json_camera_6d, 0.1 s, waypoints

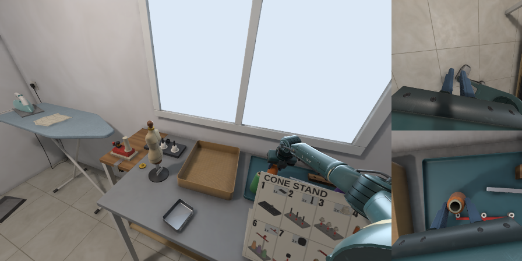R 397 184 787, 8 63 77, 98 11 -19, 39. L -344 917 342, -6 73 68, 66 -48 58, 15. Base. Camera 1450, 0 -86 -51
{"right": {"position": [0.397, 0.184, 0.787], "rotation": [0.203, -0.771, 0.604, 0.976, 0.106, -0.192], "gripper": 0.039}, "left": {"position": [-0.344, 0.917, 0.342], "rotation": [-0.753, -0.479, 0.452, 0.656, -0.484, 0.580], "gripper": 0.015}, "base": [0.000, 0.000, 0.000]}

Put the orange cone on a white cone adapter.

{"right": {"position": [0.397, 0.185, 0.787], "rotation": [0.190, -0.771, 0.608, 0.979, 0.100, -0.179], "gripper": 0.034}, "left": {"position": [-0.344, 0.917, 0.342], "rotation": [-0.753, -0.481, 0.449, 0.655, -0.488, 0.577], "gripper": 0.015}, "base": [0.000, 0.000, 0.000]}
